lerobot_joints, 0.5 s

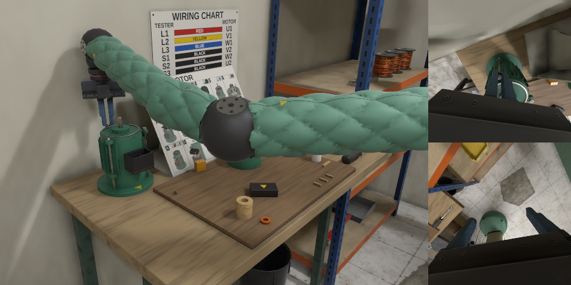R joints 86 53 -61 112 -82 115 -119, 686 -276 1133, 0 0 -100, 0 -100 0, 110. L joints 66 74 -46 56 73 -103 -25, 690 976 974, 0 -1 -100, -5 -100 1, 9. Torso joints 583. Base. Camera -301 958 1296, 89 -27 -38, -29 -96 0
{"right_j1.pos": 86.4, "right_j2.pos": 52.7, "right_j3.pos": -60.6, "right_j4.pos": 112.2, "right_j5.pos": -81.9, "right_j6.pos": 115.1, "right_j7.pos": -119.4, "right_grip.pos": 100, "left_j1.pos": 66.4, "left_j2.pos": 73.7, "left_j3.pos": -46.0, "left_j4.pos": 55.7, "left_j5.pos": 72.7, "left_j6.pos": -103.0, "left_j7.pos": -25.4, "left_grip.pos": 8, "t1.pos": 582.6, "forward.pos": 0.0, "left.pos": 0.0, "turn_left.pos": 0.0}

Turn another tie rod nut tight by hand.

{"right_j1.pos": 86.4, "right_j2.pos": 52.7, "right_j3.pos": -60.6, "right_j4.pos": 112.2, "right_j5.pos": -81.9, "right_j6.pos": 115.1, "right_j7.pos": -119.4, "right_grip.pos": 100, "left_j1.pos": 66.3, "left_j2.pos": 73.7, "left_j3.pos": -46.1, "left_j4.pos": 55.9, "left_j5.pos": 72.8, "left_j6.pos": -103.1, "left_j7.pos": -29.5, "left_grip.pos": 0, "t1.pos": 582.6, "forward.pos": 0.0, "left.pos": 0.0, "turn_left.pos": 0.0}
